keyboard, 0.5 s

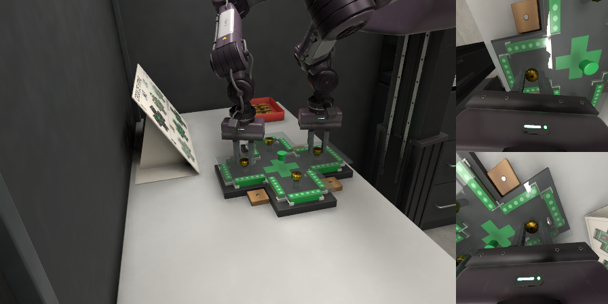R 22 445 793, 1 100 0, -98 0 21, 26. L 237 445 839, 0 100 0, -100 0 5, 26. Base. Camera 511, -3 46 89, 100 6 0

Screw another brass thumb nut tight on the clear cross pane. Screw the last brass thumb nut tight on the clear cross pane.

R> e34 x26 L> e34 x26
